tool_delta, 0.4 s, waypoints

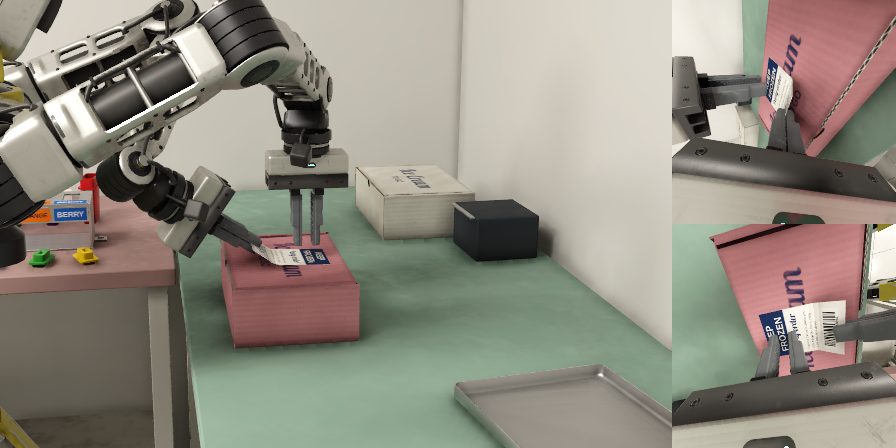R -41 407 1439, 0 100 -1, -99 -1 -17, 14. L -119 413 1428, 74 55 38, -57 82 -9, 0. Base. Camera 519, 0 26 97, 100 0 0

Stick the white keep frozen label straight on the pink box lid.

R497501526500499500500 L500501501500500500515 B500500500
